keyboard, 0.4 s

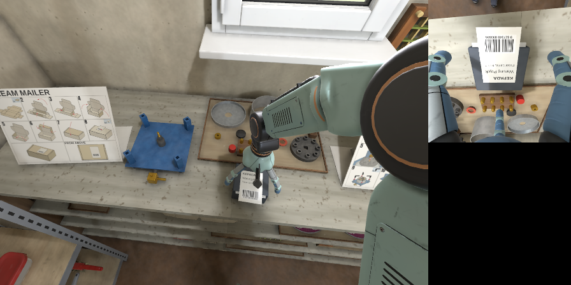R 130 614 318, 0 100 0, -77 0 64, 142, tips 0 -92 141, 79 46 141, -79 46 141. Base. Camera 1545, 0 81 59, 100 0 0

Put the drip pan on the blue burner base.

> f25 s2 thumb 0 1 1 index -1 -1 0 middle 1 -1 1
